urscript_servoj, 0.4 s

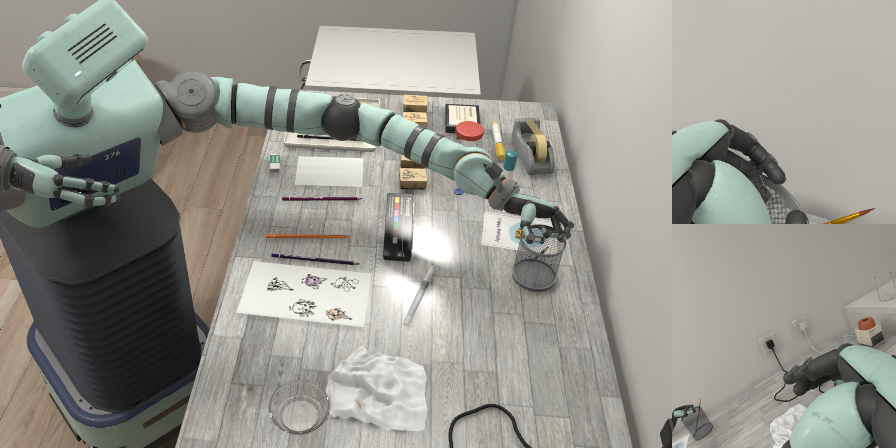R joints 90 84 -12 135 -112 68 -81, 458 -83 357, 6 93 -35, 100 -6 2, 81, tips 13 -10 103, 18 89 104, 3 90 105. L joints 83 71 -57 38 -72 15 -126, 826 555 108, 83 -47 -30, -48 -88 6, 14, tips 14 -20 90, 14 -58 92, 5 -36 61. Torso joints 65. Camera 1311 -344 1004, -57 47 -67, 63 77 0
servoj([1.5731, 1.4633, -0.2157, 2.3516, -1.9541, 1.1839, -1.4207]) # right
rq_move(0) # right
set_thumb([0.013, -0.010, 0.103]) # right
set_index([0.018, 0.089, 0.104]) # right
set_middle([0.003, 0.090, 0.105]) # right
servoj([1.4572, 1.2361, -0.9986, 0.6599, -1.2522, 0.2637, -2.2070]) # left
rq_move(210) # left
set_thumb([0.014, -0.020, 0.090]) # left
set_index([0.014, -0.058, 0.092]) # left
set_middle([0.005, -0.036, 0.061]) # left
set_torso([0.065])

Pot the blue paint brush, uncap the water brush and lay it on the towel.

servoj([1.5725, 1.4642, -0.2142, 2.3522, -1.9533, 1.1838, -1.4203]) # right
servoj([1.4881, 1.3471, -1.1058, 0.7935, -1.3237, 0.2623, -2.0468]) # left
rq_move(209) # left
set_index([0.014, -0.058, 0.091]) # left
set_middle([0.005, -0.036, 0.063]) # left
